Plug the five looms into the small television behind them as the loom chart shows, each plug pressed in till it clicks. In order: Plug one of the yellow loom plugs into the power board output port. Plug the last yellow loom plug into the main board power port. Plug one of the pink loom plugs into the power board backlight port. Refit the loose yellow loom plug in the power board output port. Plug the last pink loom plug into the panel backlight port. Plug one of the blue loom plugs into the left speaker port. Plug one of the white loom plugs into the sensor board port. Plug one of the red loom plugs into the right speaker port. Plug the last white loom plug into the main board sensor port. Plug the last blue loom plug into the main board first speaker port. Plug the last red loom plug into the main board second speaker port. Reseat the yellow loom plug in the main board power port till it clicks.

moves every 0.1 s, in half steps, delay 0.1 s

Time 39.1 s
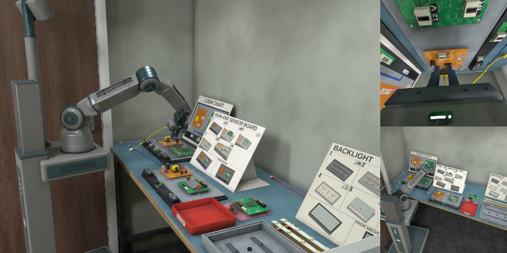C513 R479638754475579556409501458019e453544659

R502516501
R502520501
R502520501
R502518501
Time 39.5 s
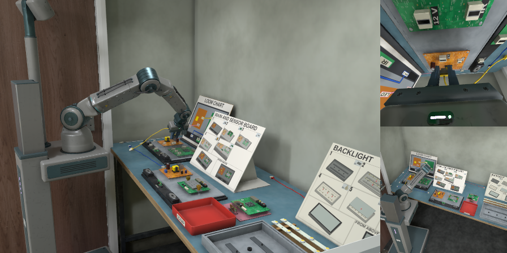C513 R479640754475579556409501458019e454546660

R500514500
R500510500
R500512500
R500516500
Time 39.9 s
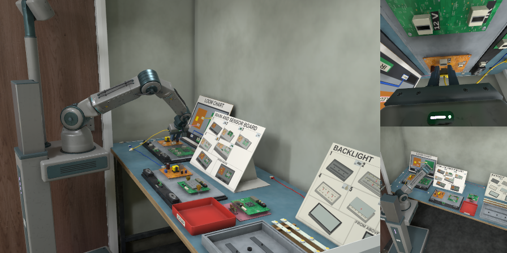C513 R479643754475579556409501458019e455548660

R500518500
R500518500
R500520500
R499522502
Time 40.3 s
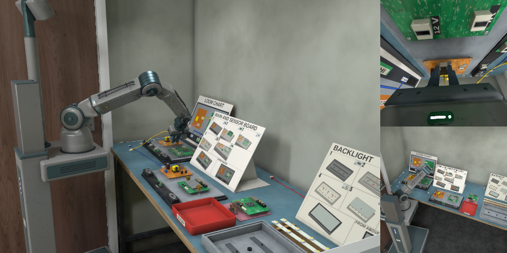C513 R479645754475579556409501458019e456550660

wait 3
R499522502
R499524502
hold
hold
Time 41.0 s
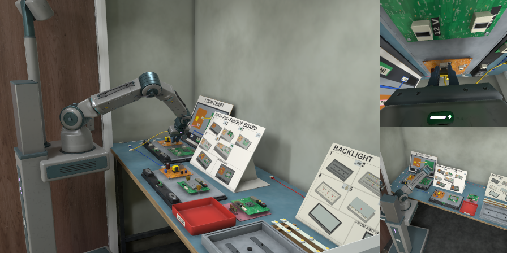C513 R479646754474578557409501458019e456551659

R499508502
R499492502
R499474502
R497460501
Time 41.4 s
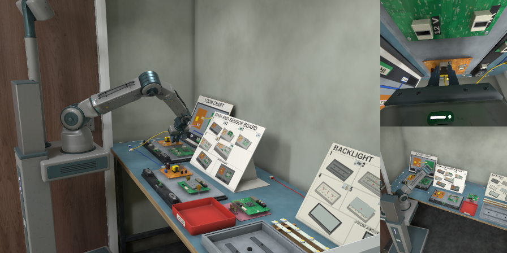C513 R479645754475579556409501458019e456550660

R497464498
R498476499
R498488499
hold
